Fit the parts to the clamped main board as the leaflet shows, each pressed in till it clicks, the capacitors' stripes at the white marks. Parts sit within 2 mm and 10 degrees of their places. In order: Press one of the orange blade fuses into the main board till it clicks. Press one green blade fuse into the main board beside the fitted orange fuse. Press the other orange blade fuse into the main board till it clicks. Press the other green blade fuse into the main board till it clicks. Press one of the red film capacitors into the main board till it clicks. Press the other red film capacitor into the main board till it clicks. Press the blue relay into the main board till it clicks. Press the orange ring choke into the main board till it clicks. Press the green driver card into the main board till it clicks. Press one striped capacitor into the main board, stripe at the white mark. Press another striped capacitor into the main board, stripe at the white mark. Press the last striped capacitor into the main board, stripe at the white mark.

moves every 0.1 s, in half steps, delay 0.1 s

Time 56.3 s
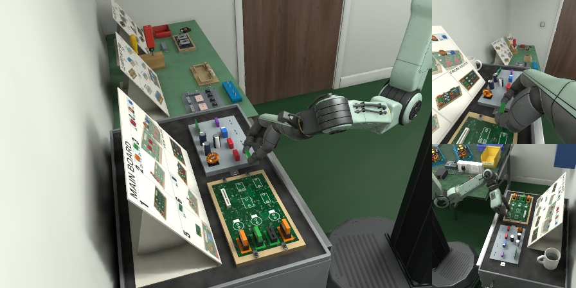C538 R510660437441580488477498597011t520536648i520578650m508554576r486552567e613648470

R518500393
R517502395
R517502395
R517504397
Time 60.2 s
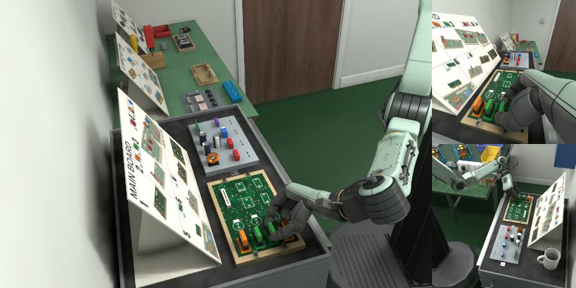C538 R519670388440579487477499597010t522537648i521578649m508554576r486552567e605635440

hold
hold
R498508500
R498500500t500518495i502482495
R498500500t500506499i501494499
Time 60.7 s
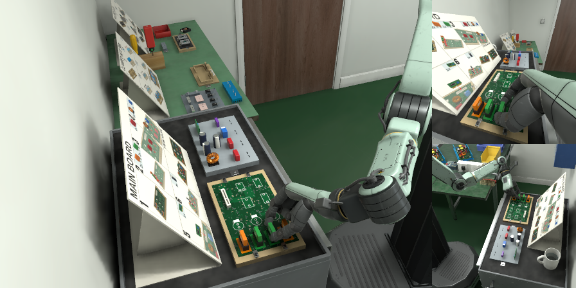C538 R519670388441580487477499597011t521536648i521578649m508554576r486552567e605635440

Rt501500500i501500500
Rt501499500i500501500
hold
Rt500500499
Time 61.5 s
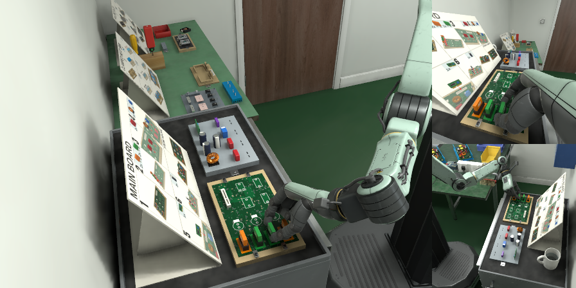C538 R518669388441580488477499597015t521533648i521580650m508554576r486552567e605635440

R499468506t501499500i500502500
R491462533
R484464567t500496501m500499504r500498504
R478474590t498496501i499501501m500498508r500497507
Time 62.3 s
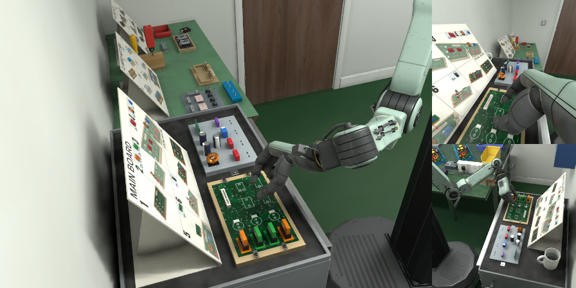C538 R512659415442580487477499597019t520529649i520583650m508552586r486549577e607642455

R475502602502500500500m500500502
R477504602
R477508602500500500500m500501501
R475512598
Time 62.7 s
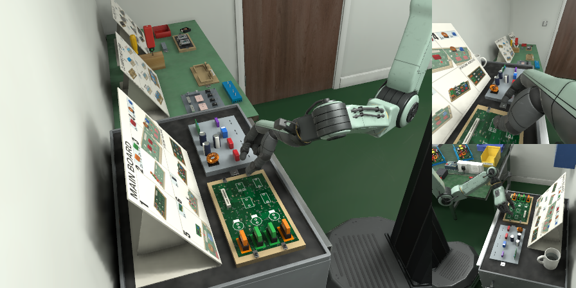C538 R506660440443581486476499597020t520529649i520584650m508552589r486549580e611647471

R478514592
R483518577502500500500
R487522559
R491520533
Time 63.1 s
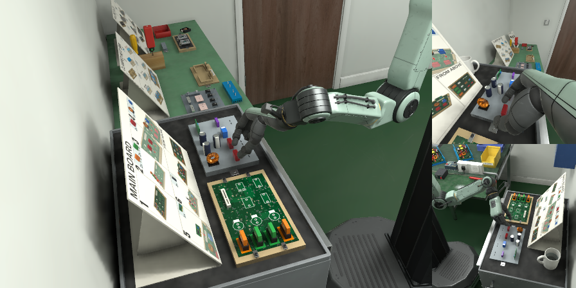C538 R502664458443581486475499597020t520529649i520584650m508553589r486549580e615649478

R497518514
R498512502
R500504500
R500500500
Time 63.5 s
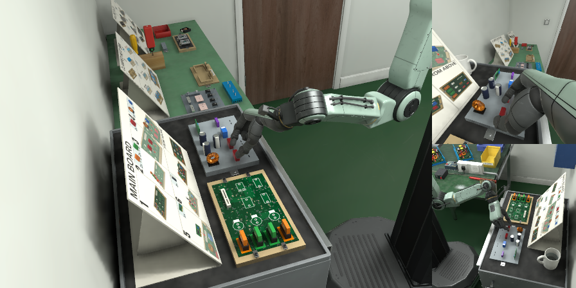C538 R501667460443581487475499597020t520529649i520584650m508553589r486549580e616649479

hold
hold
R500512500
R500524500
R500526500
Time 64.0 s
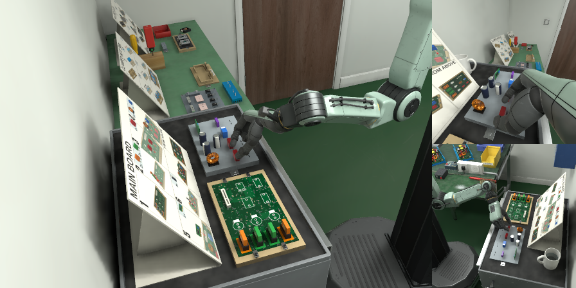C538 R501669460443581487475499597020t520529649i520584650m508553589r486549580e616649479

R500518500
R502510500
hold
hold
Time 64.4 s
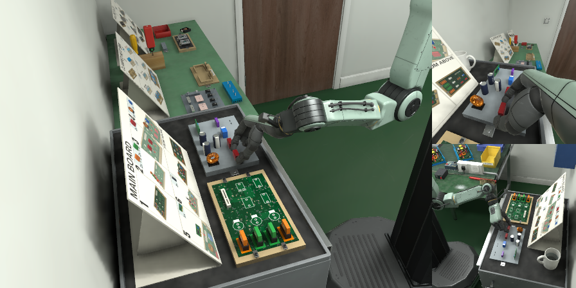C538 R501672460443581487475498597020t520529649i520584650m508553589r486549580e617649480

Rt500502500i500499500
Rt499505500i500496500
hold
Rt499505500i500496500
Rt500501500i500499500
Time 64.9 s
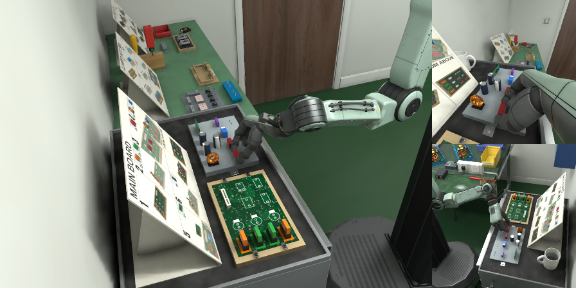C538 R501672460443581487475499597015t519533649i520581650m508553589r486549580e617649480

Rt501507498i501493498m500500499r500500499
Rt501515496i502485496m500500496r500500496
Rt502520494i503480494
R500498500m500500496r500500496
R500488500t502520494m500500496r500500497
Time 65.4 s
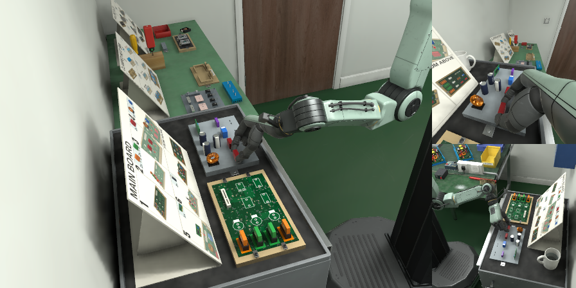C538 R501672460443581487475498597012t519535648i520579650m508553586r486549576e617649480

R503474494m500500496r500500497
R513466471m500500496r500501497
R521466444
R529474424500502500500m500500496r500501497
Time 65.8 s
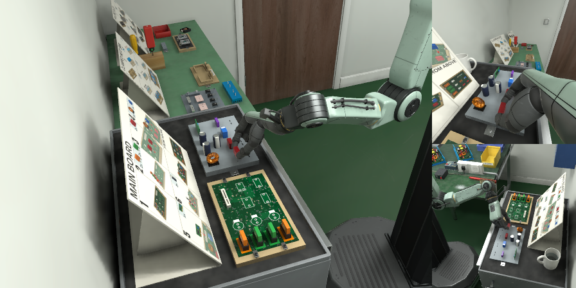C538 R503666455443581487475499597012t519535648i520579650m508553581r486549572e616649477

R536484413
R536492409m500500497r500501497
R536500409
R536508413
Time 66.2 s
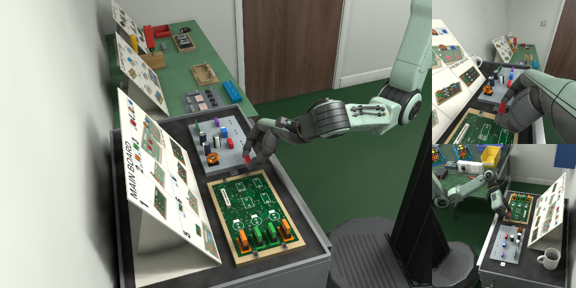C538 R511663437442581488477498597012t519535648i520579650m509553577r486551569e613647469

R533514421498500498500
R526520436
R518526455
R508524477
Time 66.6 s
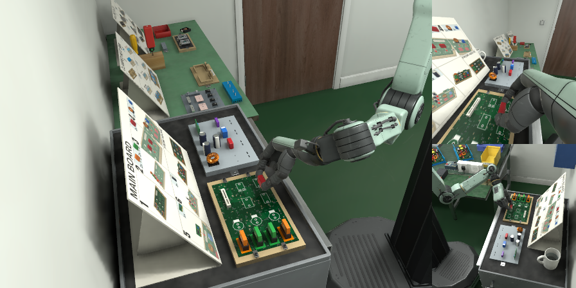C538 R517667421443581488477499597012t519535648i520579650m509553576r486551568e612646463

R503518492
R502510500
R502504500
hold
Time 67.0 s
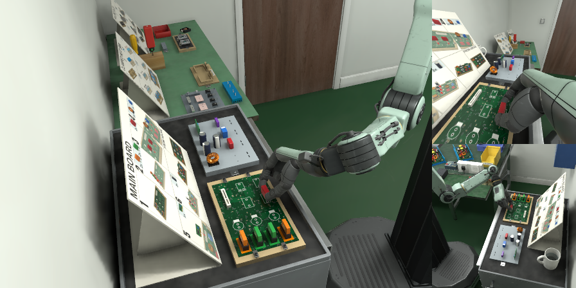C538 R518670419443581487477499597012t519535648i520579650m509553576r486551568e613646463

hold
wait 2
R500502500500502500500
hold
R500504498
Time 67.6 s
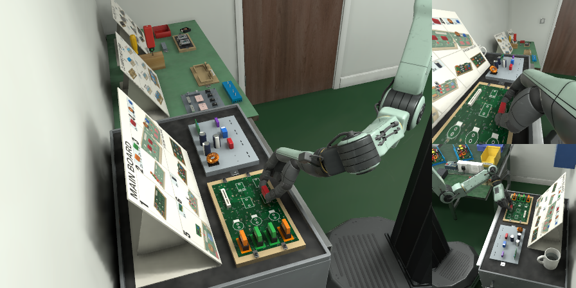C538 R518670419443581487477499597012t519535648i520579650m509553576r486551568e613646463

R500504500
R500506500
R500510500
R500512500
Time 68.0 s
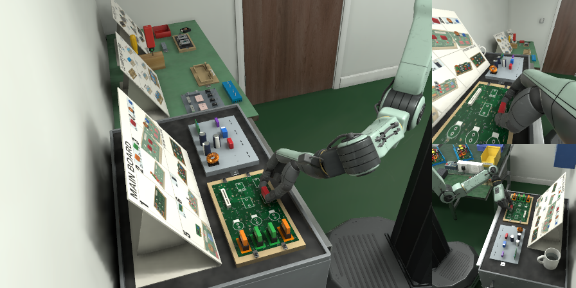C538 R518671418443581488478499597012t519535648i520579650m509553576r486551568e613646463

R500514500
R500516500
R500516500
R500516500
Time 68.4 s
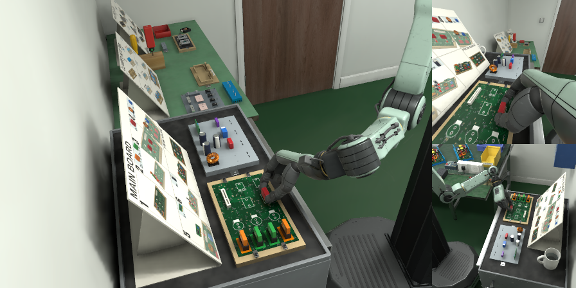C538 R518672418443581487478499597012t520535648i520579650m509553576r486551568e613646463

hold
hold
R498508500
R498502500t501514496i502486496m500501499r500501499
R498502500500502500500t501505499i501495499m500501500r500501500
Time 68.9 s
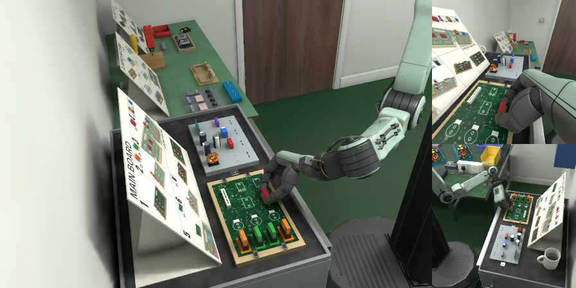C538 R518672418443581488477499597012t520535648i520579650m509553576r486551568e613646463

Rt501500500i500501500m500499500r500499500
R500504500500500500500t501500500m500499501r500499501
Rt500499500
Ri500501500
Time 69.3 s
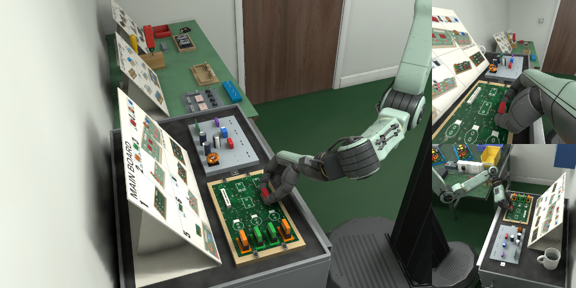C538 R518673418442581488478499598014t520534648i521581650m509553576r486551568e613646463

R498500500t500499500
R498498502t500499500
R500492502
R500480502i500499500
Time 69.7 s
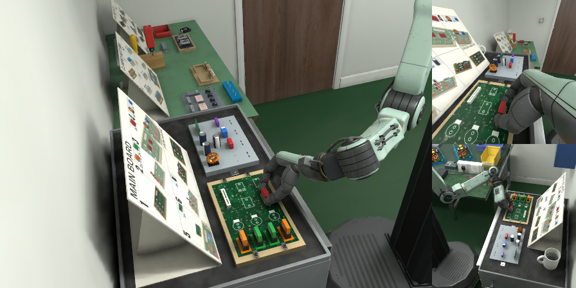C538 R518673419443581488478499598016t520532649i520582650m509553577r486551569e613646463

R497468506t500499500
R489460529500500498500
R479458556500500496500t500498500i500501500m500500503r500499502
R469466578503500494500m500500507r500499506
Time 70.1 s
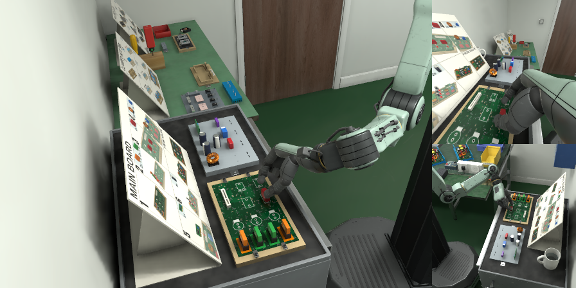C538 R516665423443582488478499597017t520531648i521581650m509553577r486551569e612646465

R464478591503498494500t499498500i499502500m500499508r500498507
R461488595503498494500m499500507r500499507
R463494595503500494500m499500506r500499505
R463496595503500494500m500500503
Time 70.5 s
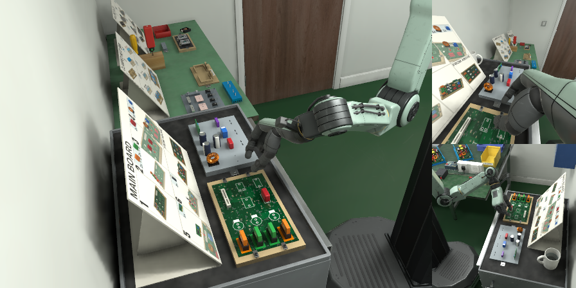C538 R509661443448585488476499597020t519529649i520583650m508552586r486548577e611647472

R463500597503500494500m500500503r500500502
R464506593503500494500
R468512586504500496500
R473518572504500496500
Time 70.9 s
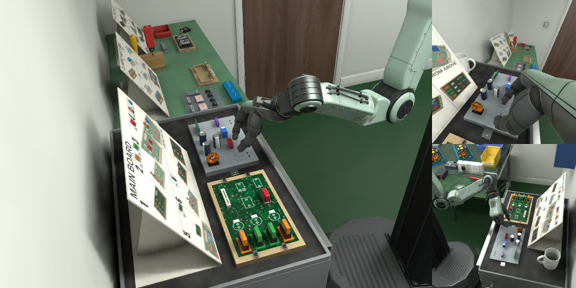C538 R501661464453587489475499597020t519529649i520584650m508552589r486548579e610648477

R479520552
R487520529
R495518512
R500510504
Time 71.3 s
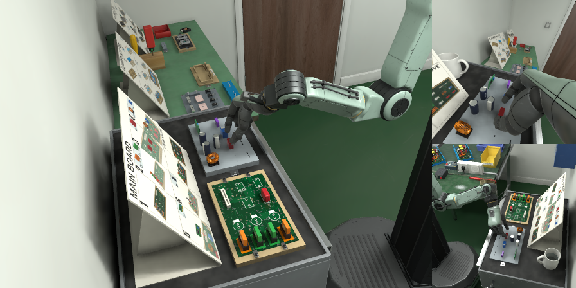C538 R497666474454588489475499597020t519529649i520584650m508552589r486548580e610648480

R500504502
R500502500
R500502500500500498500
hold
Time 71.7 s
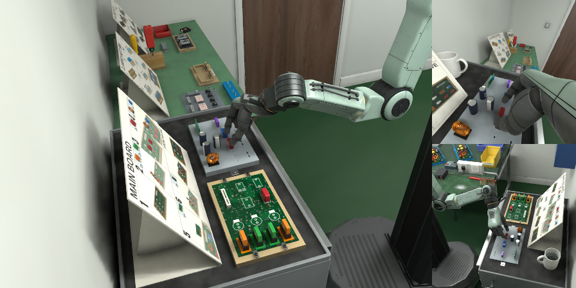C538 R497667474454588490475498597020t519529649i520584650m508552589r486548580e610648480

hold
R500512500
R500522500
R500524500
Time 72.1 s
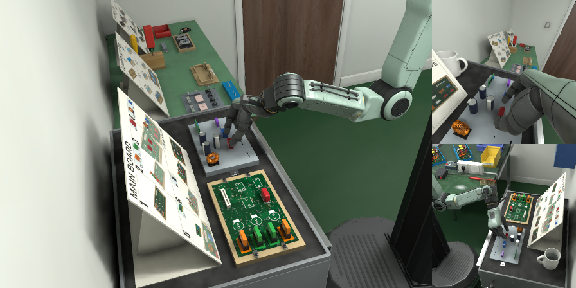C538 R497669474455589490475498597020t519529649i520584650m508552589r486548580e611648480

R502518500
R502510498
hold
hold
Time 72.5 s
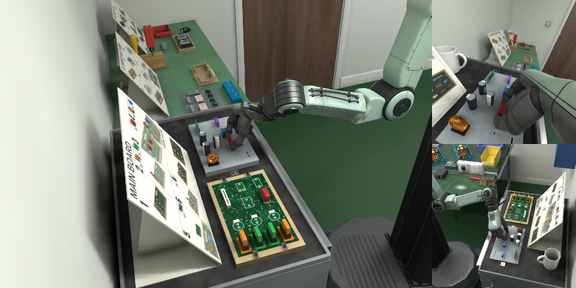C538 R497672474455589490475498597020t519529649i520584650m508552589r486548580e612648480

Rt500501500i500499500
Rt500505500i500496500
hold
Rt500504500i500496500
Rt500501500i500498500
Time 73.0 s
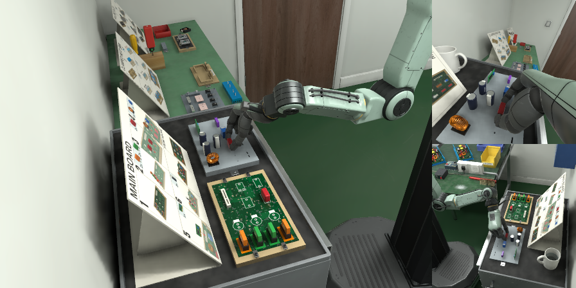C538 R497672474455589490475498597014t519533649i520581650m508552589r486548580e612648480

Rt501506499i501493499m500501499r500500499
Rt501514496i502486496m500500496r500500496
Rt502520494i503481494
R500498500m500500496r500500496
R500488500t502519494i503481494m500500496r500500497
R503474494m500500496r500500497
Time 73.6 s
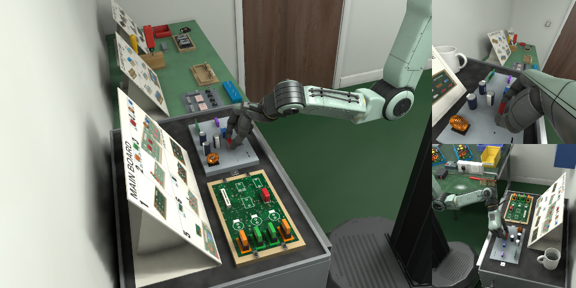C538 R497671474455589490475498597012t520535648i520579650m508552585r486548575e611648480

R511466471m500500496r500501497
R523466444
R531474424m500500496r500501497
R536484413500502500500
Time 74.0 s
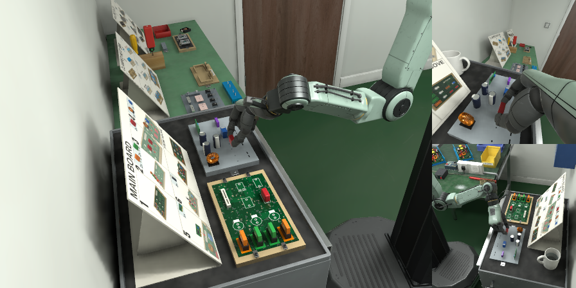C538 R501664466454588490475498597012t520535648i520579650m508552580r486549571e610648477

R536494409m500501497r500501497
R536500409
R536508415
R533514421m500501499r500501499
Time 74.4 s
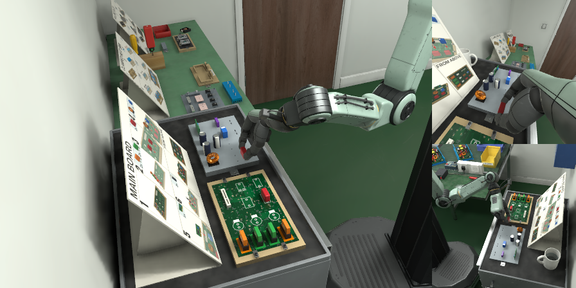C538 R509663446454588491476498597012t520535648i520579650m508553577r486550568e610647470

R526522436
R518526455498500498500
R510524477
R503518492
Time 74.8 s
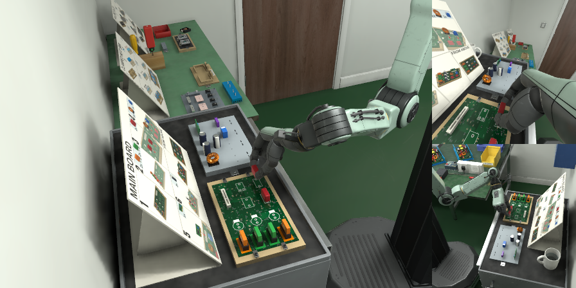C538 R514668434454588491477498597013t520535648i520579650m508554576r486551567e610646467

R500510500
R500504500
hold
hold
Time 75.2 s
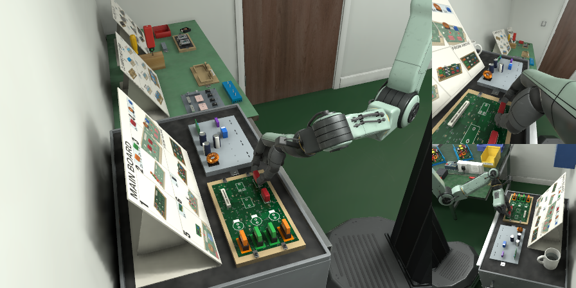C538 R514670433455589490477499597013t520535648i520579650m508554576r486551567e610646467

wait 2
R502502500
R502504500
R500504500502500502500
R500504500
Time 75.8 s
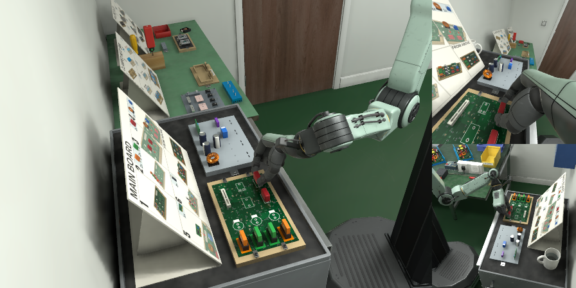C538 R514670433454588491477498597013t520535648i520579650m508554576r486551567e611646467

R500506500500500500500
R500510500
R500512500
R500514500
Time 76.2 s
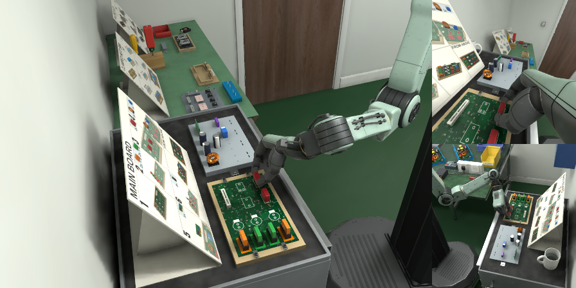C538 R514671433454588491477498597013t520535648i520578649m508554576r486551567e611646467

R500516500
R500516500
R500516500
R500512500
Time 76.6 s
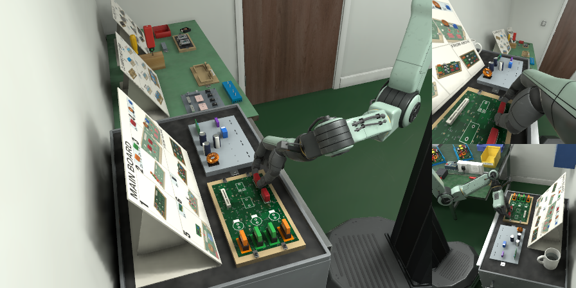C538 R514672433453588490477498597013t520535648i521578649m508554576r486551567e611647468

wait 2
R500508500
R500502500t501514496i502486496
Rt500505499i501495499
Rt500499500i500501500
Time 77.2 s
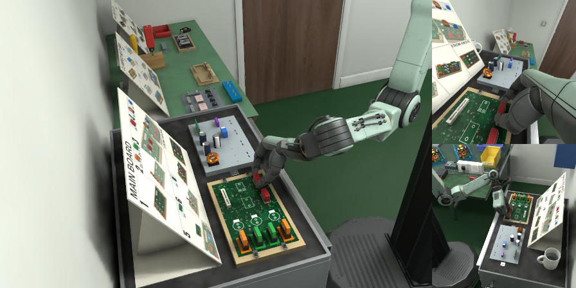C538 R514672433454588491477498597013t520534648i521579650m508554576r486551567e611647468

hold
Rt500499500
R498500502i499500500
R498494502
